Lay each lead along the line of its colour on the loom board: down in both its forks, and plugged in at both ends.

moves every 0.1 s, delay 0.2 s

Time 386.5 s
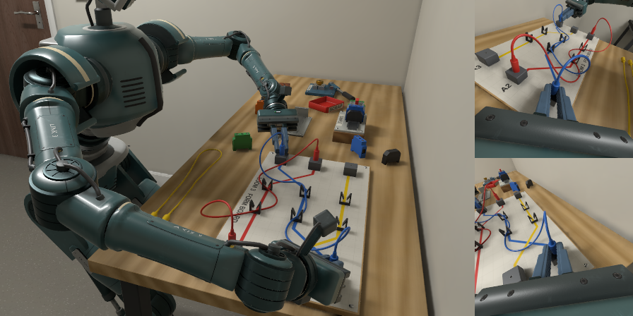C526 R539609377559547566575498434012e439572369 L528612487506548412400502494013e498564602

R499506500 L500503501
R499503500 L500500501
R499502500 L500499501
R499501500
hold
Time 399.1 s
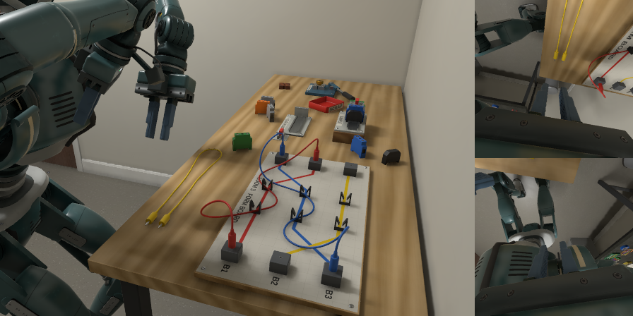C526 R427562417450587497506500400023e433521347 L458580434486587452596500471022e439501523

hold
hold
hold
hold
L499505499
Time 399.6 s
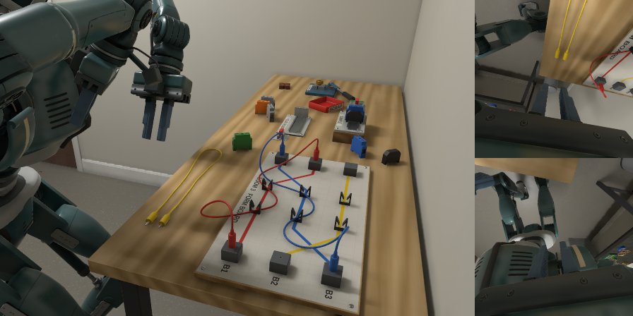C526 R427562416450587496507500400023e434521347 L458580433487587452596500472022e438501522

L499512497
L499522494
L499530492
L498535491
L497536491
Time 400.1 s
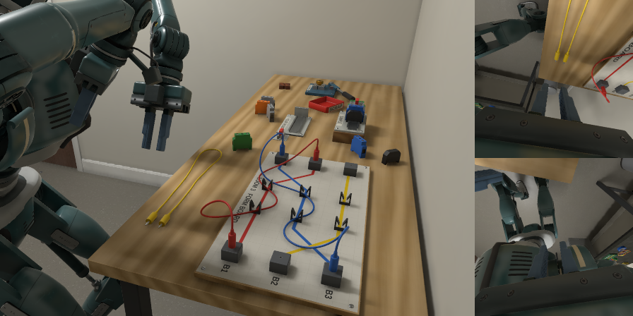C526 R427562416450587496507500400023e434521347 L457588431486587452596500472022e441503518

L497537492500499500500
L498537493
L499536495
L499533496
L499525498
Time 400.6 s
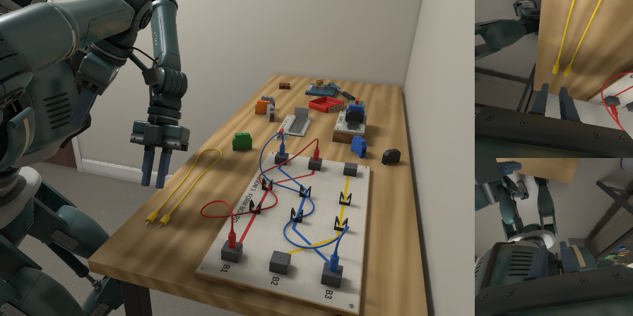C526 R427562416450587496507500400023e434521347 L456606427487587452596500473022e447510511

L499517499
L500508500
hold
hold
L500500500
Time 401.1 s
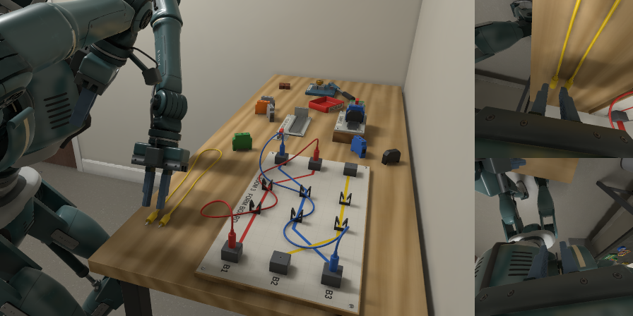C526 R427562416450587496507500400023e434521347 L455616427487587452596499473022e451516506

L500502500499500501500
L499504500
L499505501
L499506501
L500506500
L500506500
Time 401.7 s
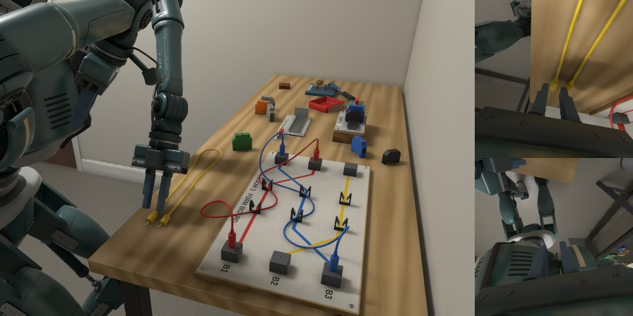C526 R427562416450587496507500400023e434521347 L455617427486586451596500473022e452517506

L500506499
L500505498
L500504496
L499504496
L499504495
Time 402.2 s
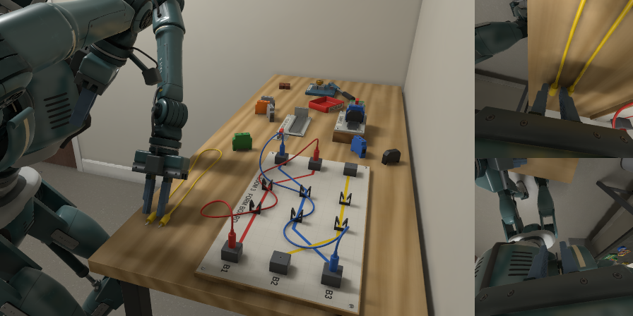C526 R427562416450587496507500400023e434521347 L455621426486586451596500473022e453519504

L499503495
L499503496
L500500501
hold
hold
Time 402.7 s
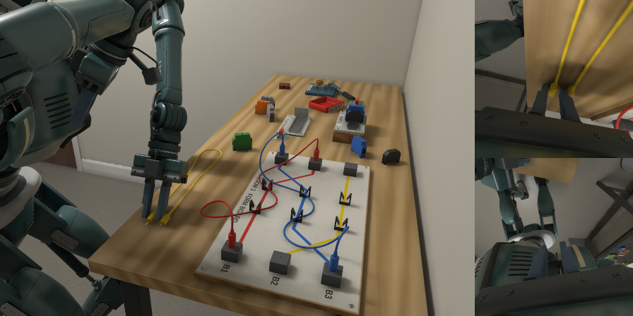C526 R427562416450587496507500400023e434521347 L455622425487586451596500473022e453520502

hold
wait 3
L500500500500500500478
hold
hold
hold
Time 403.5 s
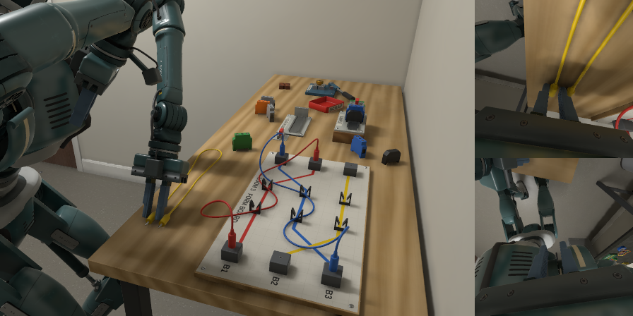C526 R427562416450587496507500400023e434521347 L455622425486586451596500473013e453520503

hold
hold
L500492501
R502502500500499500500 L500484503
R506508502501494499500 L500473507
R512515503501489498500 L501464512
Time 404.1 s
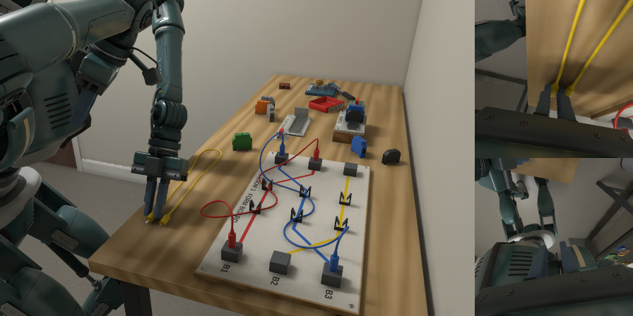C526 R427562416450587496507500400023e434521347 L455619425486586451596500473013e453519503

R520522506501483497500 L502460520
R527528507502478496500 L502461526
R531532509502475496500 L502464531
R533532509501475497500 L503467534
R533531509500474498500e524511527 L503470538
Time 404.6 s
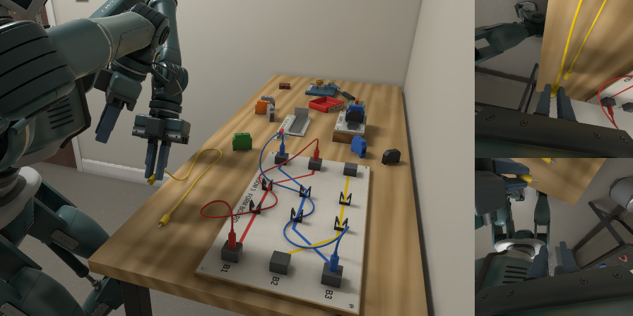C526 R439574419458589483540501408023e445525356 L456599437486586451596500473013e444506520

R532531508500474498500 L503473540501500500500
R530532508500475499500e517506526 L503474541
R527534507499476500500e515504527 L504475541
R524537506498475500500e515510526 L504475542e479506544
R520540505498475501500e515518524 L503475540e483517546
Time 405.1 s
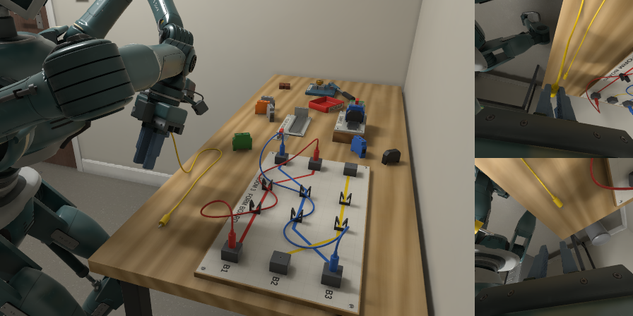C526 R455592424472590466577500436023e456530370 L457584457486586451596500473013e431502543

R516542503497478501500 L503476536e486521542
R511541501497480501500 L504478531e488521535
R507531500498485501500 L503483523e491514522
R503520500499491501500 L502489514e493506511
R501510500 L500494505e496501504
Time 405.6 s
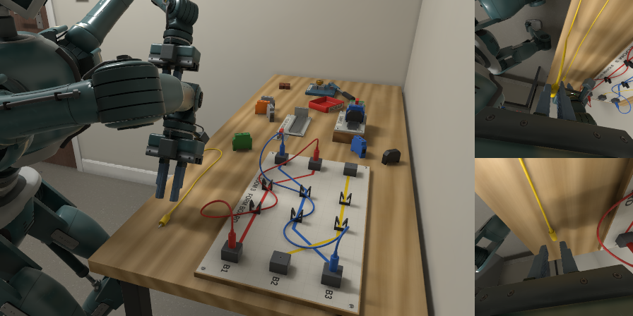C526 R462611425484587453595500467023e462538380 L458572474486586451596501473013e425510560

R500504500500499500500 L500498501
hold
R500499500
hold
hold
R499500499
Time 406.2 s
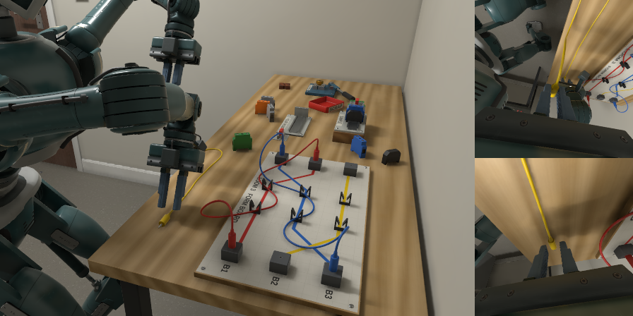C526 R463615425486587452596500473023e463541382 L458570476486586452596501473013e423512563

R498501497
R497502495
R497503495500499500500
R499504498
R500505500
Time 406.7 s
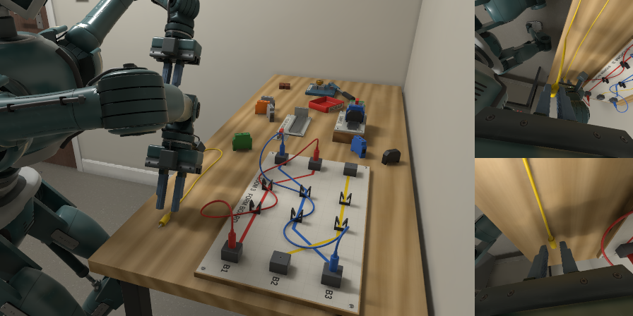C526 R462615423487587452596500473023e463542380 L458570476486586451596501473013e423512563

R500505500
R500506500
R499506499
R499505498
R498504496
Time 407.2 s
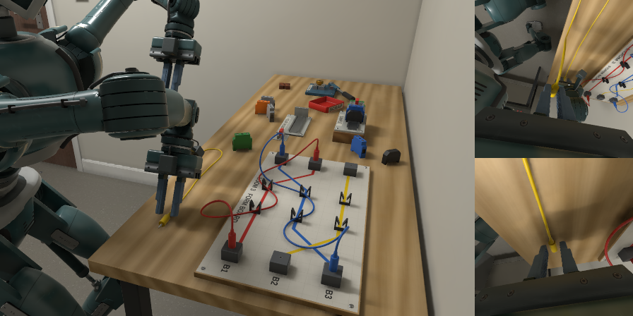C526 R462618423487587452596500473023e463543381 L458570476486586451596501473013e423512563

R498503496
R498503496
R498503496
R498503496
R498503496
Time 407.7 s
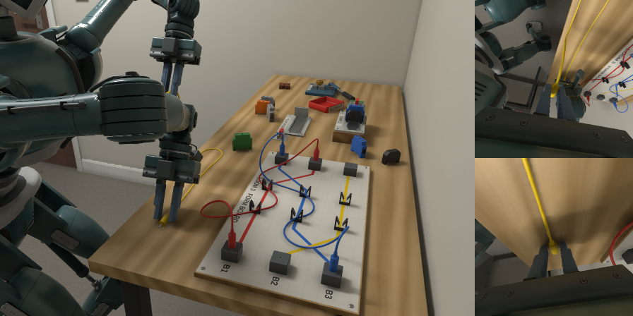C526 R461620422487587452596500473023e463544379 L458570476486586451596501473013e423512563

R500500500
hold
hold
hold
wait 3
R500500500500500500477
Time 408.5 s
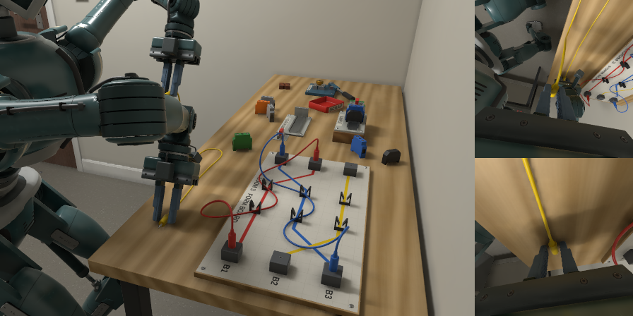C526 R461620421487587452596500473023e463544379 L458570476486586451596501473013e423512563

hold
hold
hold
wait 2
R500492500 L502498505500503497500
R501483500 L503495510501507493500
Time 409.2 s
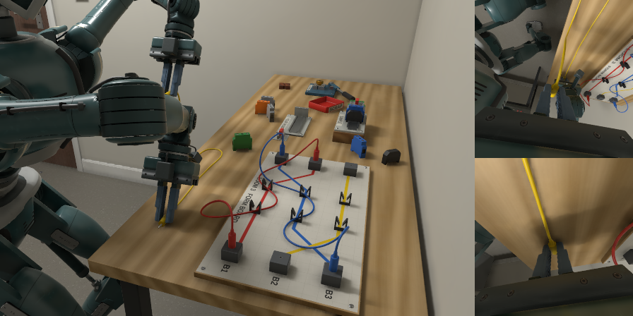C526 R461620421487587452596500473013e463544379 L458570476486586451596501473013e423512563

R502470499503501499500 L506491519502512487500
R503460498507501498500 L509489526503516481500
R505454499514502496500 L510486531503520478500e486517521
R507452499521502494500 L511485534505522477500e486519521
R510453498527503492500 L512485535507523477500
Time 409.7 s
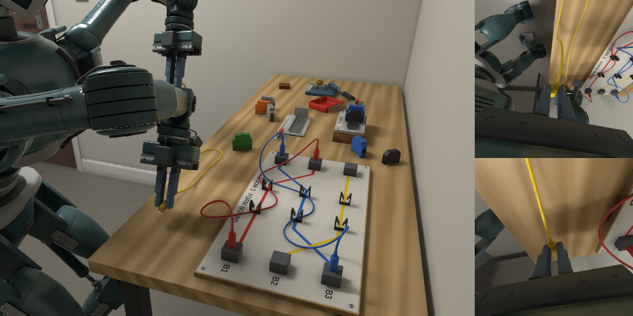C526 R462609421488589457596500473013e460538373 L461567484494589455589485457013e418514568

R511453498530503491500 L512483535508524477500
R513453498532503490500 L512483536510525478500
R514454497532503490500e458510454 L512483537511524478500
R515454495532503489500e458514460 L512483536513524479500
R515453495531503488500e460517466 L511483535514524480500
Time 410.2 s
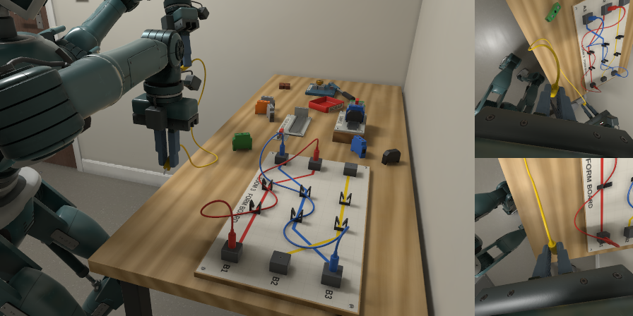C526 R467580420504599511595500468013e437536342 L467557504517593466545462419013e409524579

R516452495531503488500e463519472 L512483536515525481500
R515451495531503488500e465519477 L512483536516525481500
R514451494530503488500e469518482 L511483535517523483500
R513454494528503489500e474514487 L510484532517521485500
R510465496521502492500 L508488524513516488500
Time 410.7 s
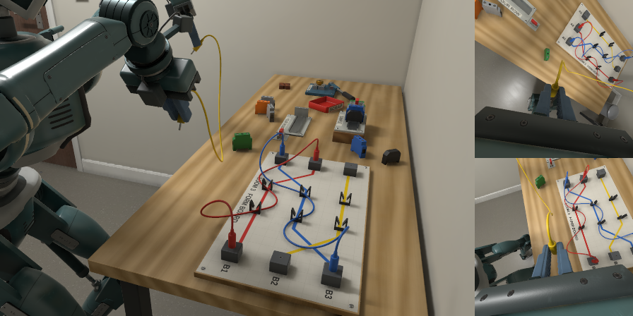C526 R474557417523578558593500463013e421543329 L473549522536591477497477403013e404529582

R506476497514501494500 L505493516509510492500
R503488499507501497500 L503496508505505496500e501506502
hold
R500501501501500500500
hold
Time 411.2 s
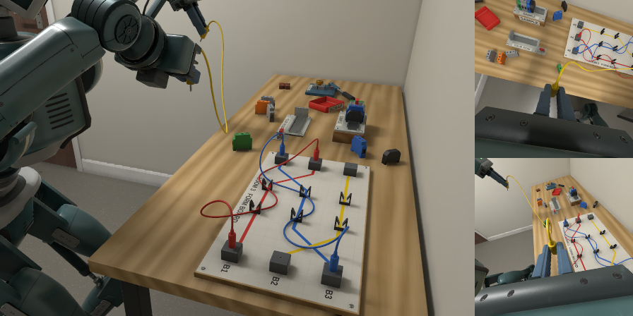C526 R479541415535550579591500460013e413548325 L477543533548587485469501405013e402533585

hold
R500500500
B503503496
B509510487
B517519477
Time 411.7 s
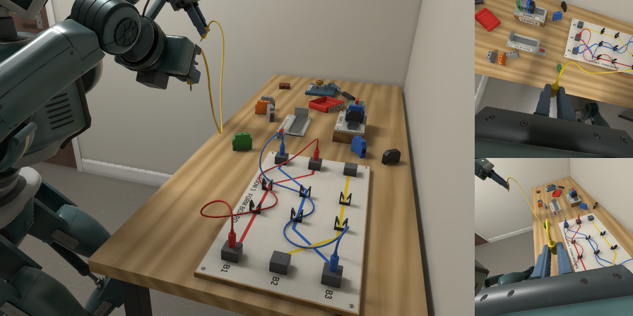C526 R479541415535550579592500460013e412548325 L477543533548587485469500405013e402533585

B522525469
B524527466
B522524470
B516518477
L499500500 B508509488
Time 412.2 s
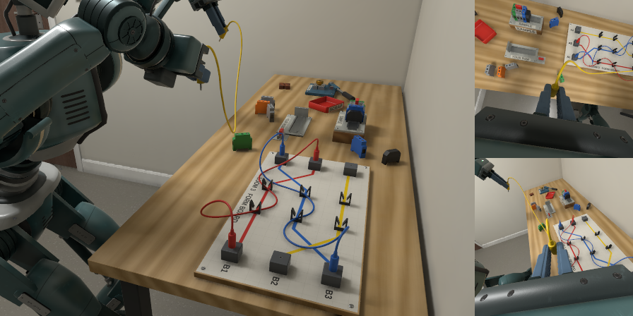C526 R484541416541550576588500452013e410548332 L492544534546587481461500408013e421533592

B507504494
B516506491
B531512482
B544518475
B550521471
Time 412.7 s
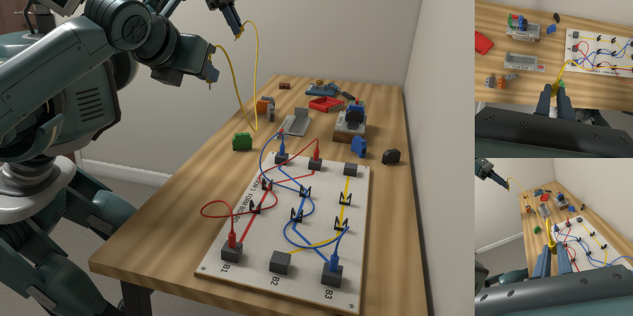C526 R489541416546550573585500447013e412548337 L504543533545586478456501410013e441533595

B550521471
B543518474
B532513481
B517506490
hold
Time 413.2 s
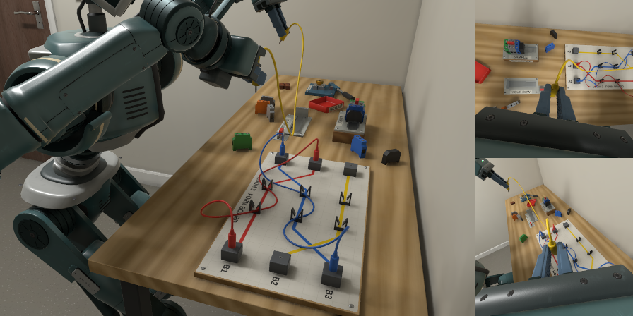C526 R510541413553550568579500439013e424548342 L536544528542587474447500415013e478533596

hold
L499499500
hold
hold
hold
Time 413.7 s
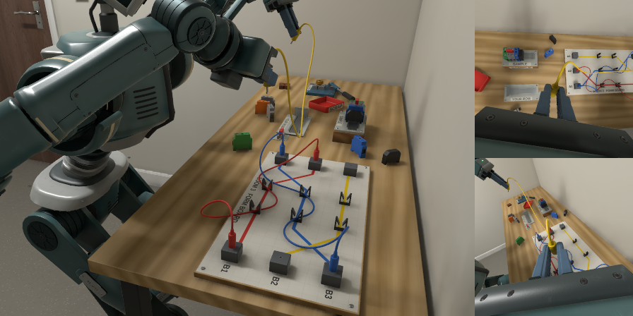C526 R511541412554550568578500438013e424548342 L539544527542587473446500416013e480533596

R501502496 L503502498499502499500
R503505492 L506504495499504498500
R505508485 L510507491498507497500
R507510479 L515509487496509496500
R509513472500501500500 L520512483495512495500
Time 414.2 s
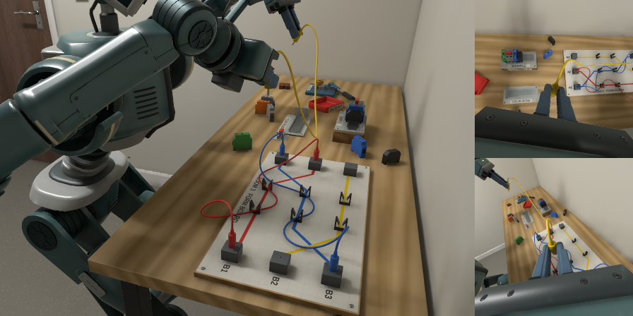C526 R512542410554550568579500438013e423549342 L541545525543585471443501418013e480534596

R511516467 L524514480494515494500
R512519461500501500500 L527517476493518493500
R514521456 L530518473491520493500
R515521454500501500500 L531519472490521493500
R515522455 L530520472489521494500
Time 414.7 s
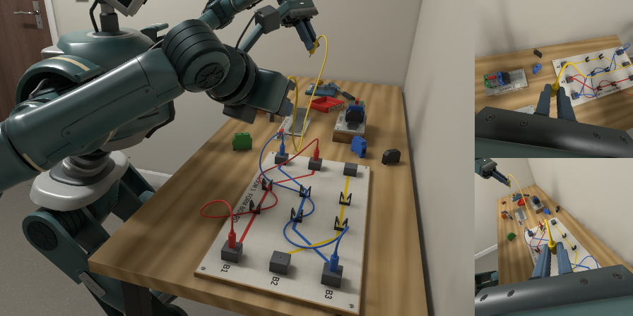C526 R518550393554550567578500437013e420553341 L553552515540577451423500436013e486538594

R514524457499501500500 L528521473489521495500
R513526459499502500500 L527522475488522495500e524509484
R511525464 L523522478488520495500
R510524470 L519522482489518496500
R508521477 L513519486492515497500
